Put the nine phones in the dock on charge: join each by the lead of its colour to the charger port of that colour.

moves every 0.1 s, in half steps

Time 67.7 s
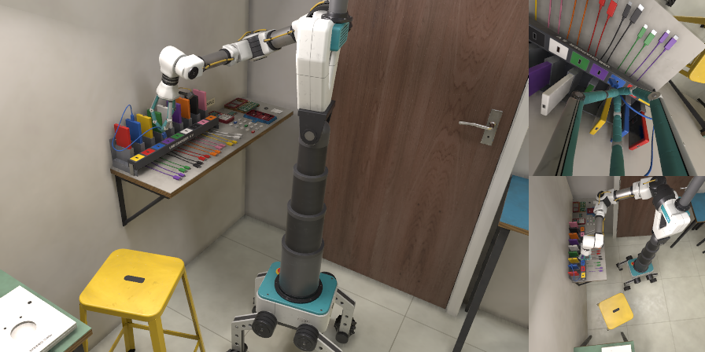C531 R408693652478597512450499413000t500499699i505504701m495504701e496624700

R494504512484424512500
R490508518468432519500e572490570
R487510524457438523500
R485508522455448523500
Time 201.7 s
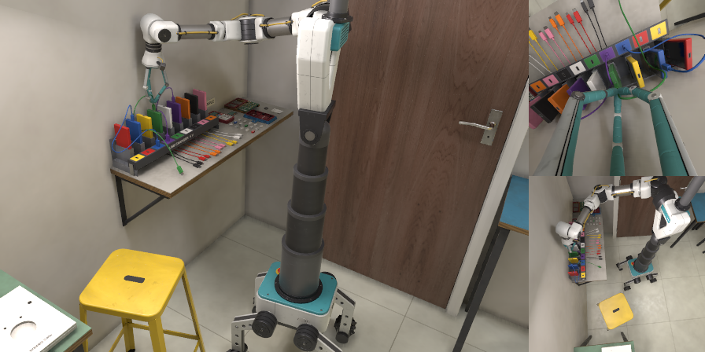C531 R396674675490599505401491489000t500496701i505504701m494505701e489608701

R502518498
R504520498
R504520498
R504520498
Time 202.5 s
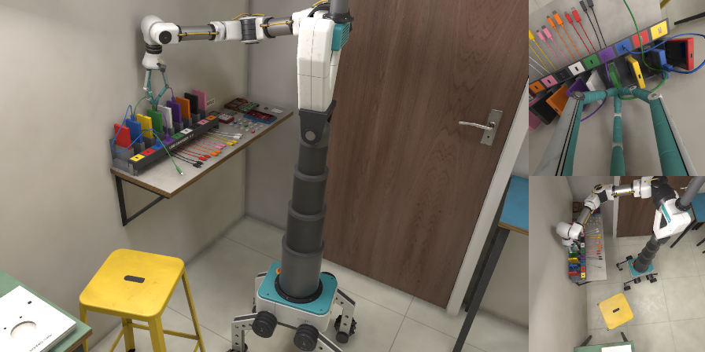C531 R396676675490599505401490489000t500496701i505504701m494505701e490608701

hold
hold
R504510498
R504502498t500517493
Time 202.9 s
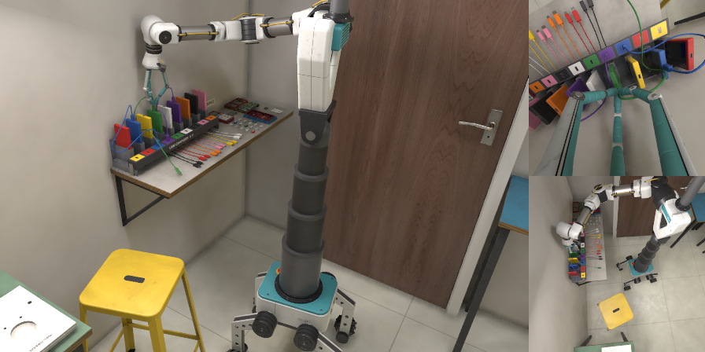C531 R396675675490599505401491489000t500496701i505504701m494505701e490608701

R504494498t500510495i488492493m513490493
R504490496t500497498i500499497m501497497
R504490496t500489499i509504499m493502499
Rt500487500i510505500m491503500
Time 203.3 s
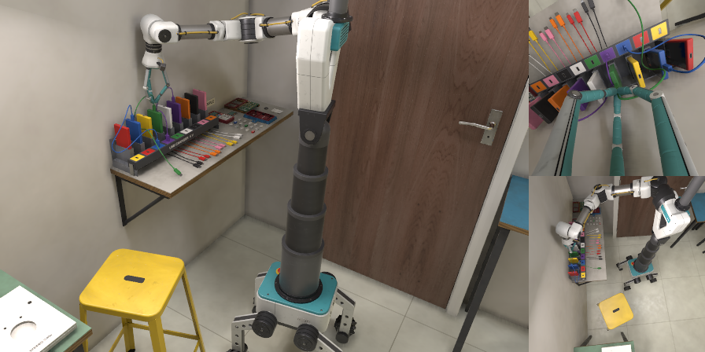C531 R396675675491599505401492489004t500492699i507504699m493504699e490608701

Rt500491500i509506500m491505500
Rt500497500i503502500m496502500
Rm500501500
Rm501500500
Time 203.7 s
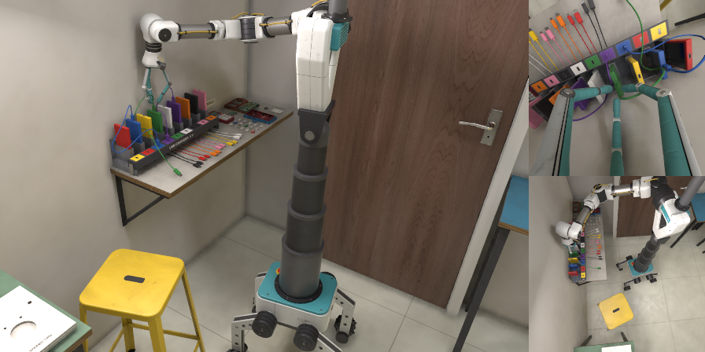C531 R396674675491599505401492489022t500483699i515508699m485509699e490608701

hold
hold
R506480496t500499500
R514462496
R526444497
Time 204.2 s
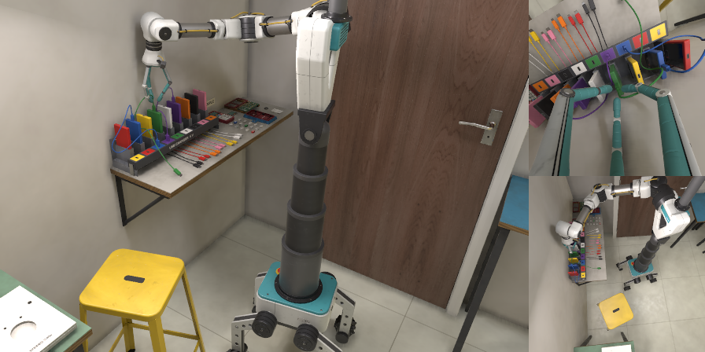C531 R397672674491599505401491489022t500483699i515508699m485509699e490607702

R538440497502498500500t500503500i498499500m502499500
R557446479506488502500t500505500i496498500m504498500
R573458456510476504500t500505500m504498500
R580478426514462506500t500505500i496498500m504497500e529500529
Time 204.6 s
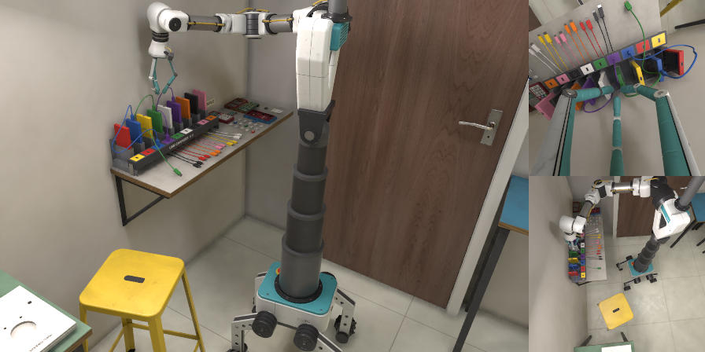C531 R405663672489599507402490483014t500487699i511507699m489507699e494605707

R578496404518450508500t500505500i496498500m504497500e518504516
R575510390522442509500t500505500i496498500m504497500
R571516386524440511500t500505500i496498500m504498500
R569518384524438511500t500505500i496498500m504498500
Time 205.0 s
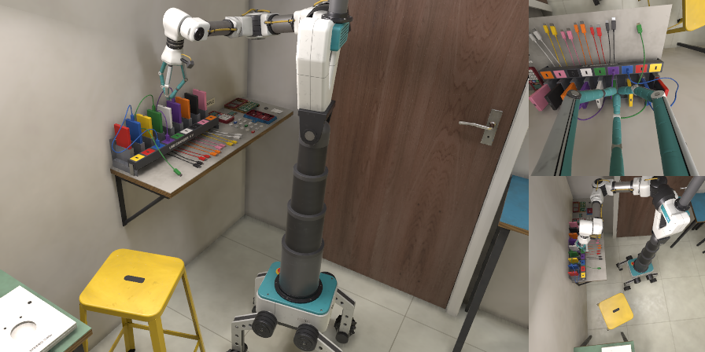C531 R417663656480597514413489453003t500493699i507504699m493504699e496606708

R569518384524438513500t500504500i496498500m504498500
R569518386524438513500i496497500m504497500
R569522386522438511500t500505498i495496498m506496498
R565534389522438511500t500506498i494496497m507496497
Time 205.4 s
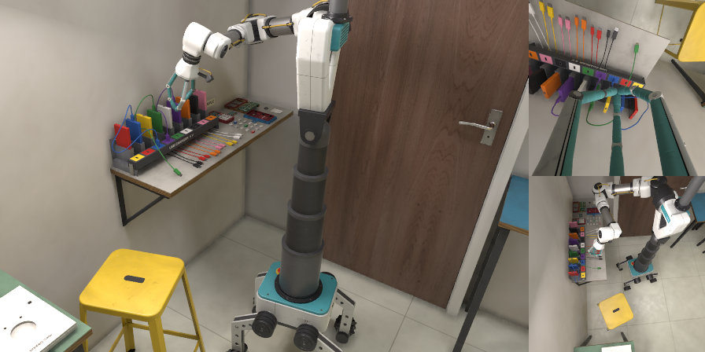C531 R427666637467593518436492423000t500495700i505503700m495503701e493609704

R558550397522442511500t500507498i494496497m507496497
R540574419518452508500e487532468
R521596444514464506500t500506498e497538476
R499612474508478504500e510542488
